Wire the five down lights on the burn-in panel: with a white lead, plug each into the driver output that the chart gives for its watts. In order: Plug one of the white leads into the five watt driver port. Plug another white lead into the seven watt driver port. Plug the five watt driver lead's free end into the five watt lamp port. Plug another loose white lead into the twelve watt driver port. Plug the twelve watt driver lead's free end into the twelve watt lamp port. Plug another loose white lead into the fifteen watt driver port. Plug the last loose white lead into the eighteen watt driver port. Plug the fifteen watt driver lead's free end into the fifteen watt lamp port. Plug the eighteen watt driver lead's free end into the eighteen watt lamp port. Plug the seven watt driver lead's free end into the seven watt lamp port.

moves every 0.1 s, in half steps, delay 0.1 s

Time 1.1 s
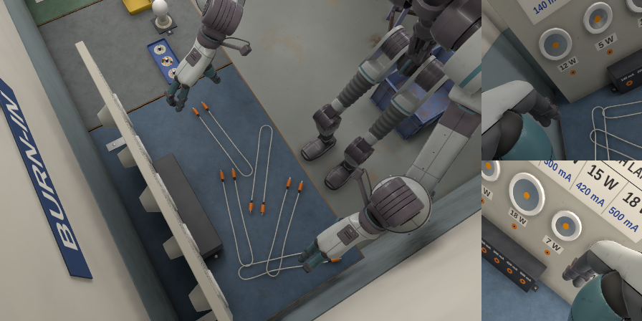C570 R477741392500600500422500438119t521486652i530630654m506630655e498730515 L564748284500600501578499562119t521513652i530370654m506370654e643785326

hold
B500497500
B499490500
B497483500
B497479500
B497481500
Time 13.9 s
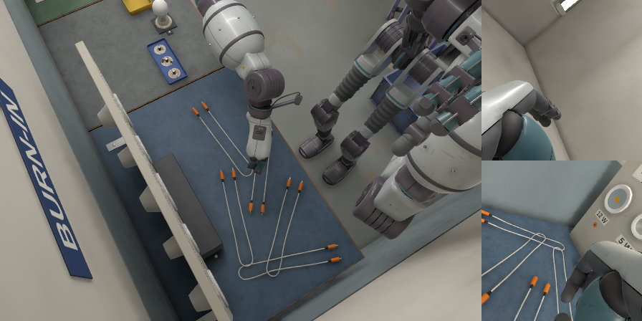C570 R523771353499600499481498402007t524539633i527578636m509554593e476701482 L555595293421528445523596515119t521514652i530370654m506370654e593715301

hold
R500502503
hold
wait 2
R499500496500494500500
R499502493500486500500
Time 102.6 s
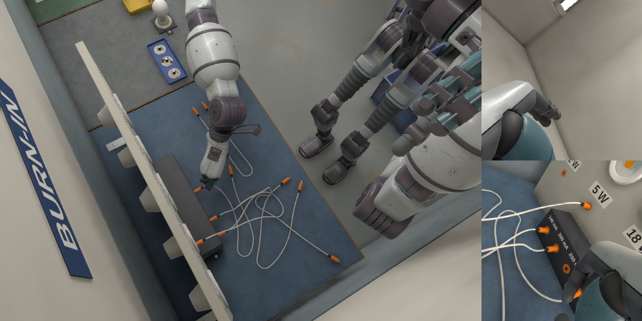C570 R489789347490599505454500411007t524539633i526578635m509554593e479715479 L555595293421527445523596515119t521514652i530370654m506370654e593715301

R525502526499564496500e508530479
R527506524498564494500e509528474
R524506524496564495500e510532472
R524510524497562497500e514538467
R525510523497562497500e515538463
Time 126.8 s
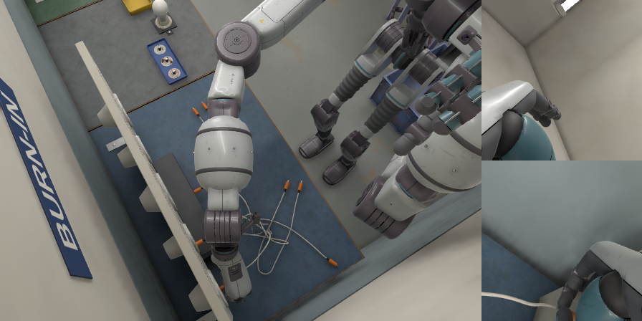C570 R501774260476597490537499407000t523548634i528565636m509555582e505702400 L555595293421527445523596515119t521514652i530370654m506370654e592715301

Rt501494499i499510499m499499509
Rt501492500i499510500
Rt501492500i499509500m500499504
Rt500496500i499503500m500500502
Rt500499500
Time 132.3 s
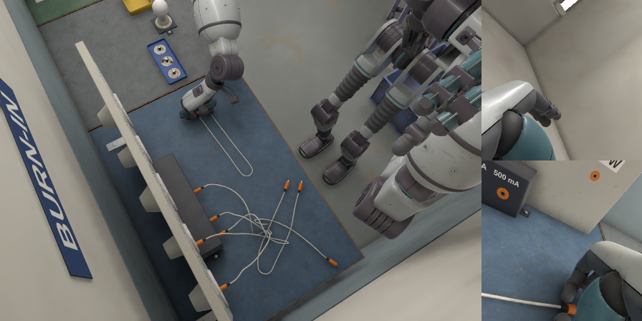C570 R472807407500600500404500473007t524539633i526577635m508554593e485707521 L555595293421527445523596515119t521514652i530370654m506370654e593715301

Rt500502501i500499501
Rt499505500i500496501
hold
Rt500504499i501495500
Rt500503500i500495500
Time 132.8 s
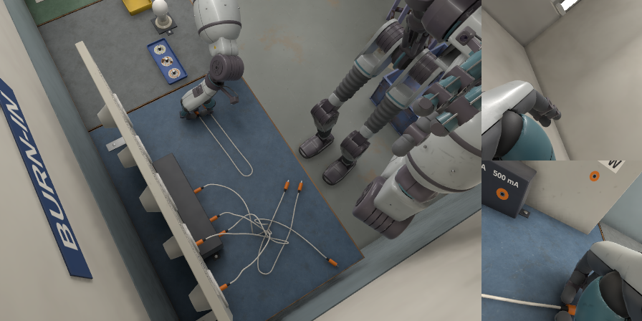C570 R472807407500600499404500473001t524543633i527574635m508554593e485707521 L555595293421527445523596515119t521514652i530370654m506370654e593715301

Ri500495500
Rt500503500i500496501
Rt500504500i500501501
Rt500500499i500499500
Rt501509495i502490495m500500498
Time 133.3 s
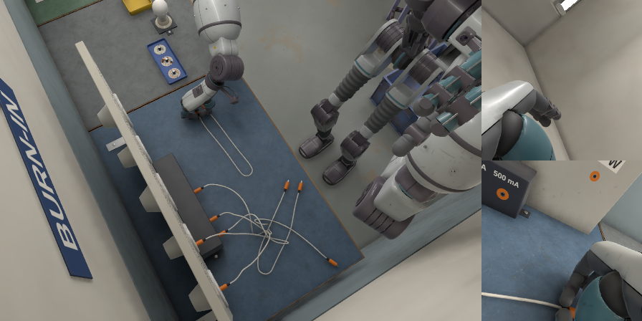C570 R472807407500600499404500473000t524547633i527571635m508554593e485707521 L555595293421527445523596515119t521514652i530370654m506370654e593715301

Rt503518489i504481489m500499496
Rt504525484i505477484
Rt504522487i505479486m500500496
Rt504521488i505480487m500500496
Ri505479486m500500496
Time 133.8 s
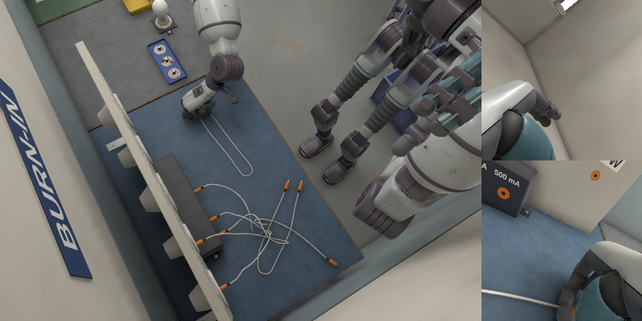C570 R472807407501600500404500473000t524549631i528568634m508554588e485707521 L555595293421527445523596515119t521514652i530370654m506370654e593715301

Rt504522487i505478486m500500496
hold
Rt504523486i505477485m500500496
Rt504524485i505477484m500500496
hold
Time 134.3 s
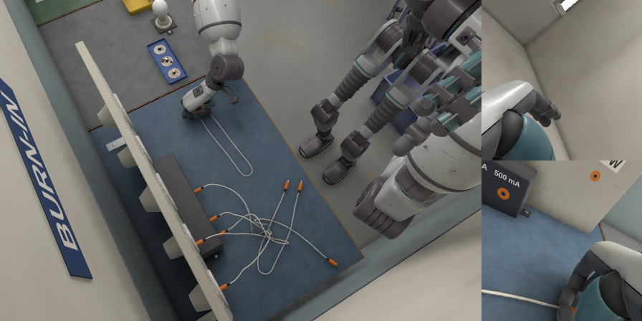C570 R472807407501600500404500473000t524549632i528567635m508554582e485707521 L555595293421527445523596515119t521514652i530370654m506370654e593715301

R500500500m500501498
R500492500500496500500
R500480494500490500500
R503470482497480500500
R506464468495466497500
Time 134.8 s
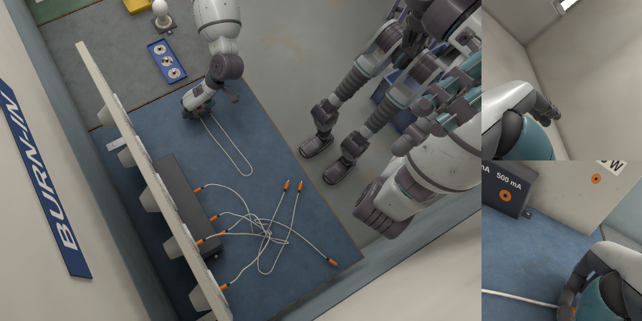C570 R472804406501600500405500468000t524550632i528568635m508555579e485706523 L555595293421527445523596515119t521514652i530370654m506370654e593715301

R510466454493454495500e499474508
R511470445492448497500e496472501
R513474438490446495500e492476491
R514478437493446492500e489478481
R516480433493446492500e485476468
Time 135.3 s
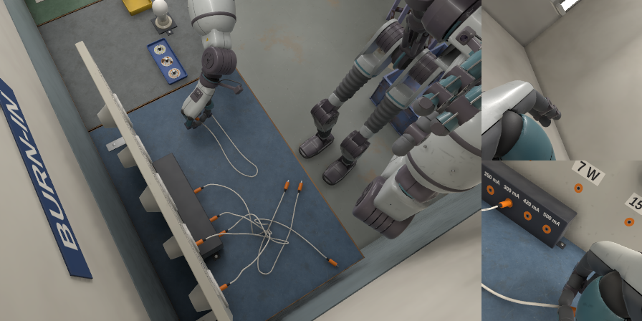C570 R476796391506600495430501428000t524550632i528568635m508555579e484699521 L555595293421527445523596515119t521514652i530370654m506370654e592715301

R515482432493444492500
R515486432495444491500
R515486432495446491500
R511488437495452491500
R508490442496456493500
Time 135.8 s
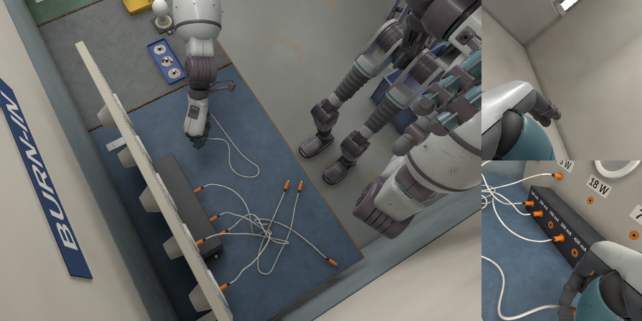C570 R480792376514599496468501405000t524550632i528568635m508555579e478691506 L555595293421527445523596515119t521514652i530370654m506370654e593715301

R507492444498458491500
R507496444498458491500e491534441
R505500445499456493500e495556443
R502508445501456492500e498560430
R498508443499456493500e500552421
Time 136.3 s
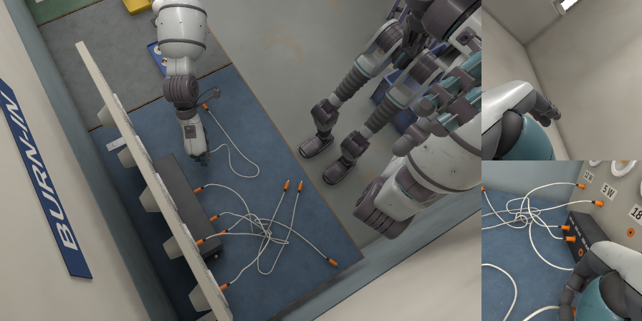C570 R482791361521598502507501400000t524550632i528568635m508555579e476699489 L555595293421528445523596515119t521514652i530370654m506370654e592715301

R495520454500464494500
R489524467502474496500
R487522479500486497500
R491516489
R494510500
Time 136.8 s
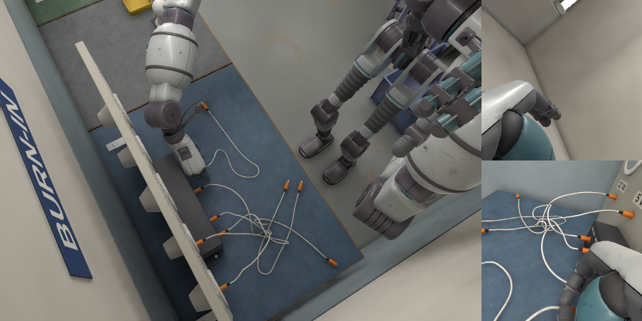C570 R479797352525597508531500405000t524550632i528568635m508555579e477708475 L555595293421528445523596516119t521514652i530370654m506370654e592715300

hold
R500500500
hold
hold
hold
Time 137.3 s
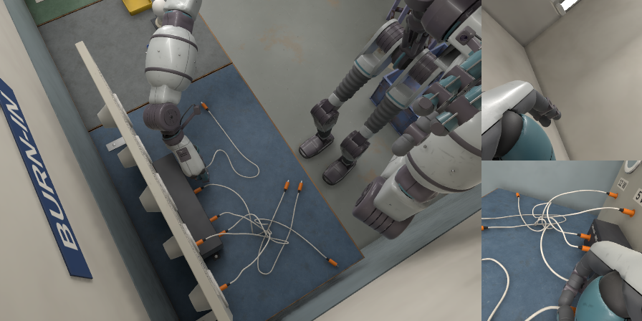C570 R479797352525597508530500405000t524550632i528568635m508555579e477708475 L555595293421527445523596515119t521514652i530370654m506370654e592715301

R496496498498500504500
R493492495497500508500
R489488494495500515500
R488490492495500518500
R488496492
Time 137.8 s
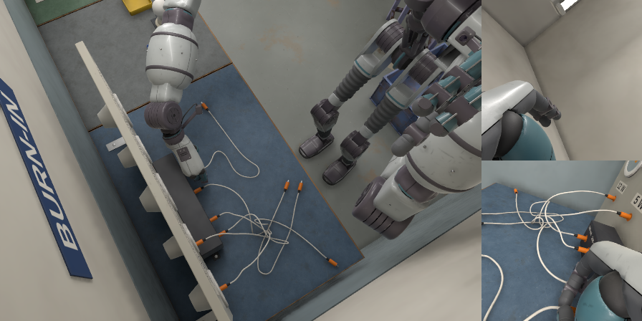C570 R476795351515599505530500405000t524550632i528568635m508555579e476706476 L555595293421527445523596515119t521514652i530370654m506370654e592715301

R492504494498500504500
hold
R497502500
hold
hold
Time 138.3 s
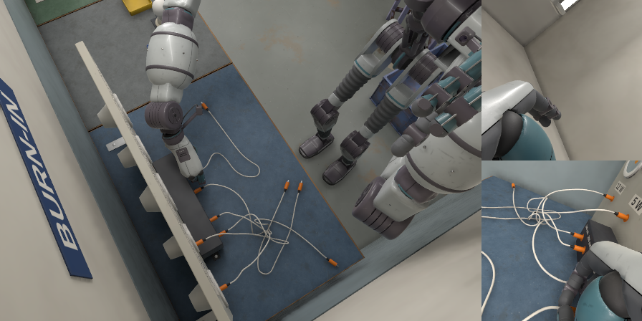C570 R475795350513599504530500405000t524550632i528568635m508555579e476706476 L555595293421527445523596515119t521514652i530370654m506370654e592715301

R497504497
R493510495e501500489
R493512495
R492508497
R495506497
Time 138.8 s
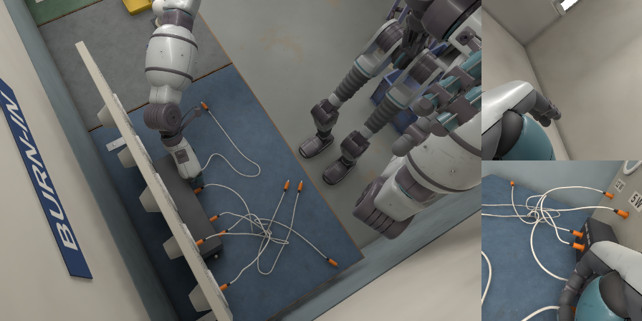C570 R474797349514599504531500405000t524550632i528568635m508555579e477706474 L555595293421528445523596515119t521514652i530370654m506370654e593715301

R495502497
hold
hold
hold
Rt505525485i505476483m500501499
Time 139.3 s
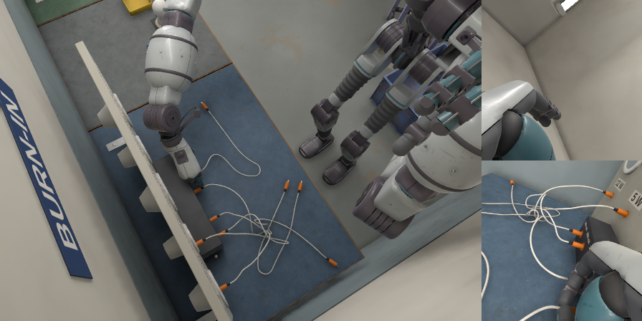C570 R473798349513599504531500405000t524550632i528568635m508555579e477707474 L555595293421527445523596515119t521514652i530370654m506370654e593715301

Rt505524485
R499500498500500503500t504521488i504479486
R499500498498500507500t504518490i504482489
R499498498495500518500t503514492i503485491
R499498498491500529500t502512494i502487493
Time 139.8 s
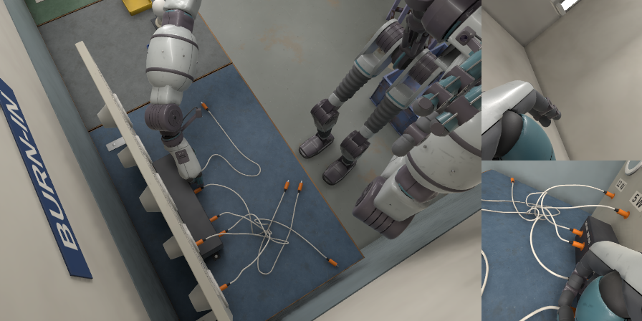C570 R473798349504600501531500405000t523549633i527568636m508556578e476705475 L555595293421527445523596515119t521514652i530370654m506370654e593715301

R499496498488500537500t502511495i502489494
R500494497486500539500t502510495e493450514
R499492496490500528500i502490494
R497494497495500512500t502509495
Rt502509496
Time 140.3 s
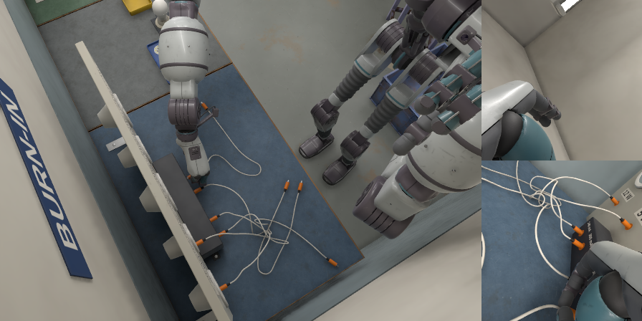C570 R473798348482598494531500405000t524549633i527568637m508556578e475697478 L555595293421527445523596515119t521514652i530370654m506370654e593715301

Ri502491494
hold
hold
R493494495t503515492i503485490m500500502
R489494494t504523486i505477484
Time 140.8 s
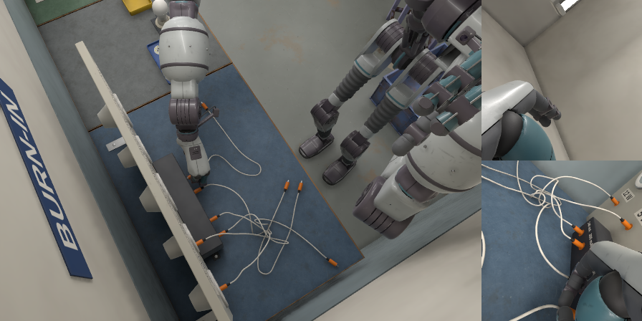C570 R472798348482598494531500405000t524549633i528568637m508556579e475697478 L555595293421527445523596515119t521514652i530370654m506370654e593715301

R486494491t505527482i506474480
R484496490m500500499
R484494490
R482494489
hold
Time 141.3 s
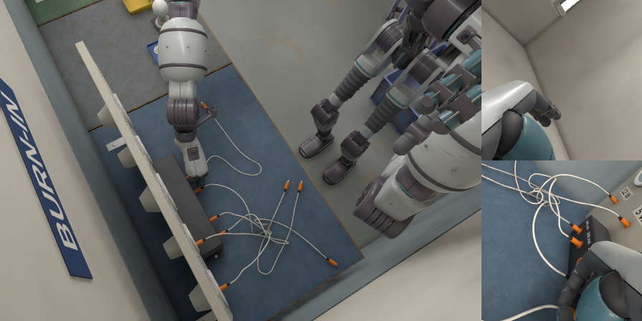C570 R471798347482598494531500405000t524549633i528567636m508556579e475698477 L555595293421527445523596515119t521514652i530370654m506370654e593715301

hold
hold
hold
R496496495
R503498500t505527483
R504498502t504519488i504482486m500499503
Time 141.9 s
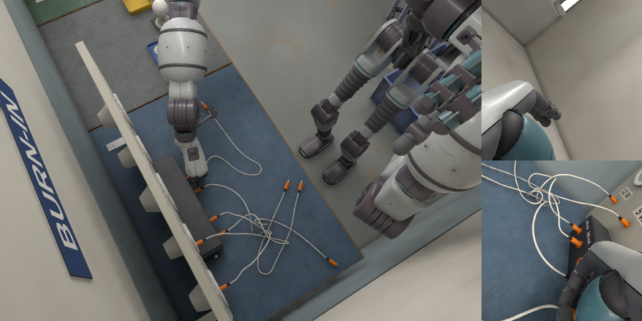C570 R471798348482598494531500405000t523549633i527567637m508556579e475697478 L555595293421527445523596515119t521514652i530370654m506370654e593715301

Rt502504496i501497494m500500507
R503496500t501493500i499508499m500499512
Rt501491500i499509499m500499510
Rt501490502i499509500
Rt500496501i499503500m500500503
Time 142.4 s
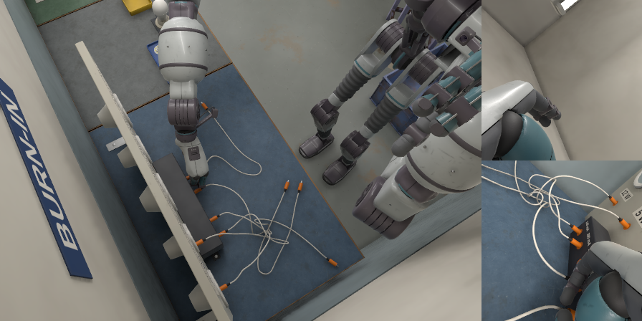C570 R472797348481598494531500405004t524541633i527576635m508554592e475697478 L555595293421527445523596515119t521514652i530370654m506370654e593715301

R498500501502500499500
Rt500501500
R503494500t500499500i500501500
R507486502500502500500
R517478504500512500500e497472503
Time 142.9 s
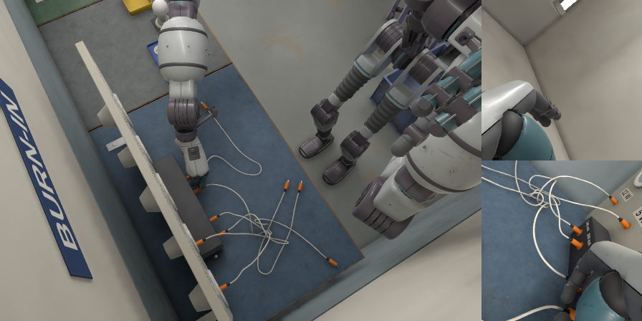C570 R472796348482598494529500404006t524539633i526577635m508554593e475697478 L555595293421527445523596515119t521514652i530370654m506370654e593715301

R529474506502524499500
R544476504502536496500e499494511
R551480503502544496500e504534520
R557486501502548496500e506554516
R560486498500552497500e506548500
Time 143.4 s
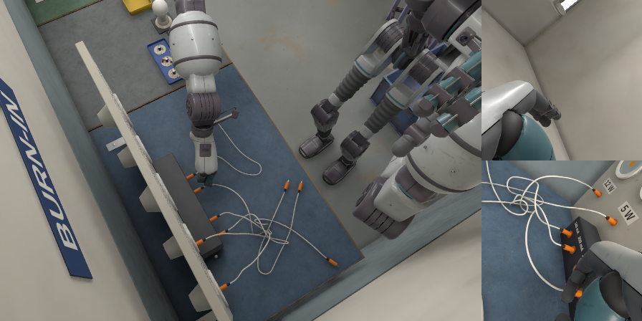C570 R483790349484599501498501400007t524539633i526578635m508554593e476698482 L555595293421527445523596515119t521514652i530370654m506370654e593715301

R562492499499556496500e505542485
R565492496497556497500e506540471
R570496495499556496500e507540459
R571498496499556496500e509542447
R568498496500556497500e511540437
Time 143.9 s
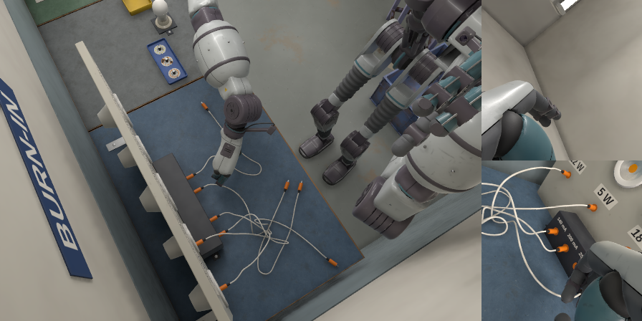C570 R501789349490599506450500413007t524539633i526578635m508554593e477709474 L555595293421527445523596515119t521514652i530370654m506370654e593715301

R571500496499556498500e515542429
R571502496499556498500e519542422
R573504495500556497500e523542416
R573504495500556497500e525530410
R574506496499556498500e529532408
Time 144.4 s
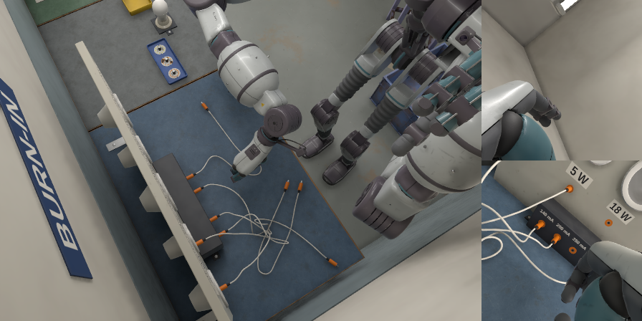C570 R520788348497600506411500454007t524539633i526578635m508554593e482720455 L555595293421528445523596515119t521514652i530370654m506370654e593715301

R571504496499556498500e537544412
R573508495500556497500e541542411
R570508495499556498500e540518406
R571508493500556500500e534484399
R568510493500554500500e530448391
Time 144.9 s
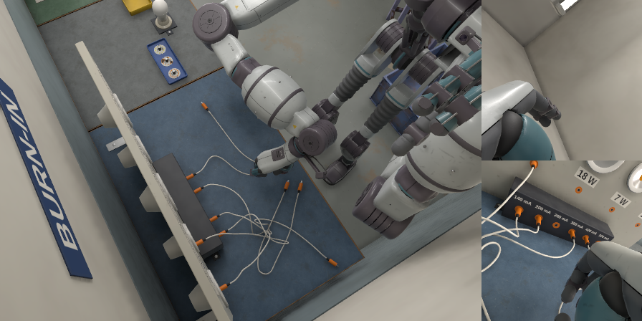C570 R539790346501600502400501503007t524539633i526578635m508554593e491726433 L555595293421528445523596515119t521514652i530370654m506370654e593715301

R561510494500552500500e528434398
R550512496500548500500e530446416
R538514498502540499500e527470437
R528516499502530499500e521484458
R516514500502518499500e513488473
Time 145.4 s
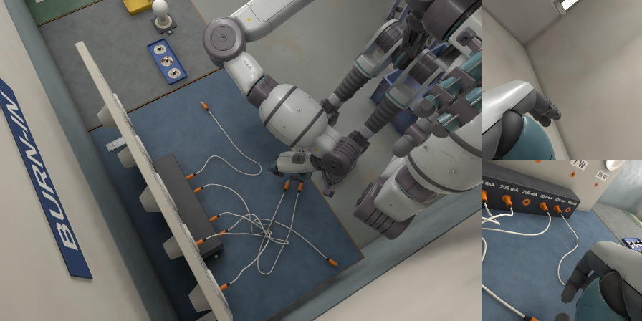C570 R549793345500600500407500538007t524539633i526578635m508554593e498715414 L555595293421527445523596515119t521514652i530370654m506370654e593715301

R507512499502510499500e508488482
R503508500
hold
hold
R499504493e502490493
R497508484e505480485
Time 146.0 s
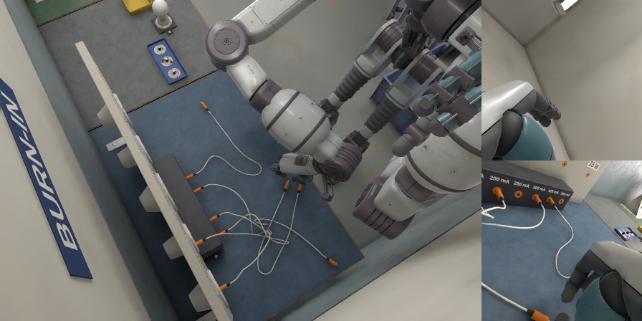C570 R549795345501600501409500541007t524539633i526578635m508554593e499713411 L555595293421527445523596515119t521514652i530370654m506370654e593715301

R493516474498500501500e510472475
R492526470e514486477
R492536473e514506483
R496540480e512518489
R498538491e509520495
